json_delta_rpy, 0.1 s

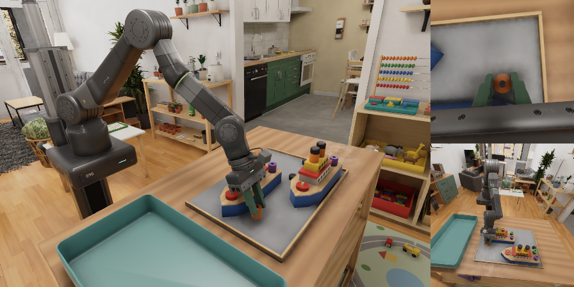R 750 152 835, 39 0 -92, 0 -100 0, 27. Base. Camera 1042 -306 1271, -63 66 -41, 74 67 -6

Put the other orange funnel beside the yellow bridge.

{"arm": {"position": {"x": -0.8, "y": 0.2, "z": 17.9}, "grip": 0.00}}
